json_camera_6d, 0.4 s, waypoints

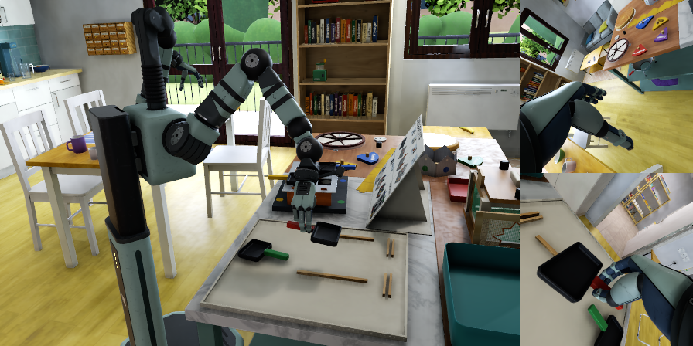R 124 140 1134, 6 93 36, -31 36 -88, 13, tips 13 26 104, 19 51 105, 6 51 104, -9 36 48. L -299 -375 1904, 5 93 36, -86 23 -46, 81, tips 13 10 103, 18 -89 104, 3 -89 105, -11 -90 102. Base. Camera 1518, -5 -93 -36
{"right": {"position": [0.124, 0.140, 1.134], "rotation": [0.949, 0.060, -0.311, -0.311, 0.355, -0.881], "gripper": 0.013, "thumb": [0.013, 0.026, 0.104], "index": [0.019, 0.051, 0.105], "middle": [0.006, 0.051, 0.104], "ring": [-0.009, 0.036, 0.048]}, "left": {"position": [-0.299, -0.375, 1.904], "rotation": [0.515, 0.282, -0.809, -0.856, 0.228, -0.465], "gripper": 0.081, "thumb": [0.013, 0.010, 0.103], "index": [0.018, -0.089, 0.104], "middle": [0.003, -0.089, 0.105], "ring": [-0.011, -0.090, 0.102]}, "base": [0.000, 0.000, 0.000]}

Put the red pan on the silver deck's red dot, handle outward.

{"right": {"position": [0.101, 0.058, 1.257], "rotation": [0.983, 0.009, -0.184, -0.175, 0.359, -0.917], "gripper": 0.000, "thumb": [0.014, 0.044, 0.097], "index": [0.018, 0.042, 0.102], "middle": [0.005, 0.043, 0.101], "ring": [-0.009, 0.036, 0.048]}, "left": {"position": [-0.299, -0.375, 1.905], "rotation": [0.515, 0.281, -0.810, -0.856, 0.229, -0.464], "gripper": 0.081, "thumb": [0.013, 0.010, 0.103], "index": [0.018, -0.089, 0.104], "middle": [0.003, -0.089, 0.105], "ring": [-0.011, -0.090, 0.102]}, "base": [0.000, 0.000, 0.000]}
